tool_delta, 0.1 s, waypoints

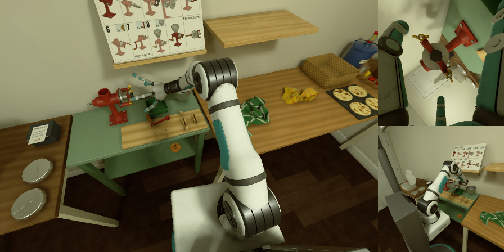R -260 622 669, -93 36 8, -6 7 -100, 158, tips 0 -87 147, 111 -36 131, 52 72 147, -52 72 147, -112 -37 130. Base. Head -9 54. Camera 789, 0 81 59, 100 0 0

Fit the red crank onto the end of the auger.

R508509492493504479473t500515500i502500498m490487500r510487500l499500499 B500501500
